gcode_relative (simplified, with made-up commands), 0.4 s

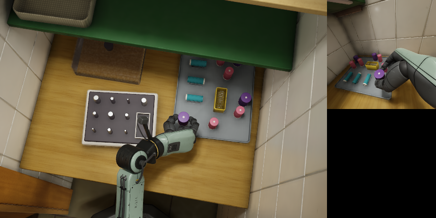R 556 118 972, 65 29 -71, 41 -91 0, 16, tips 19 31 148, 21 79 150, 8 52 81, -14 49 72. Base. Camera 261 -8 2273, 21 15 -97, 57 -82 0

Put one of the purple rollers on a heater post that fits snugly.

G91 G1 X-24.5 Y68.7 Z27.2 A0.3 B0.2 C16.3 S0.7
M100 (middle) 0.1 1.2 -4.3
M100 (ring) 0.0 1.2 -3.2
